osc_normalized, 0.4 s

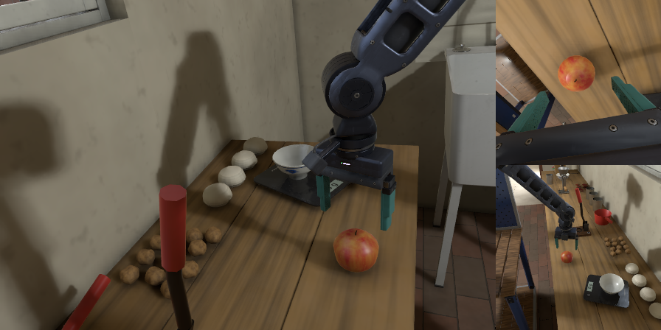R 101 573 918, 0 0 -100, 32 95 0, 100. Camera -442 489 1318, 79 39 -47, 37 -92 -15

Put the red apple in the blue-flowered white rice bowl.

[-0.008, -0.009, -0.089, 0.000, 0.000, 0.000, -0.81]
